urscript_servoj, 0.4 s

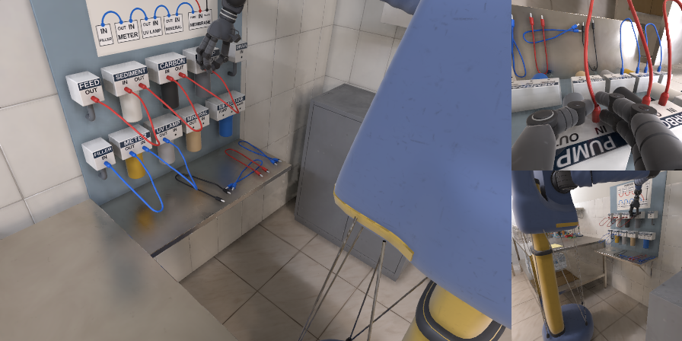R joints 95 34 -91 89 -69 7 56, 902 -76 1219, 17 35 -92, -4 94 34, 3, tips 0 -15 176, 15 6 178, -15 15 177. Torso joints 895. Base. Camera -124 678 1644, 58 -58 -57, -69 -73 4
servoj([1.6501, 0.5907, -1.5873, 1.5529, -1.2092, 0.1194, 0.9829])
rq_move(249)
set_thumb([0.000, -0.015, 0.176])
set_index([0.015, 0.006, 0.178])
set_middle([-0.015, 0.015, 0.177])
set_torso([0.895])
set_base([0.000, 0.000, 0.0000])

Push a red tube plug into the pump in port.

servoj([1.6496, 0.5952, -1.5846, 1.5623, -1.2069, 0.1134, 0.9861])
rq_move(255)
set_thumb([0.000, -0.003, 0.171])
set_index([0.015, -0.001, 0.174])
set_middle([-0.015, 0.007, 0.174])
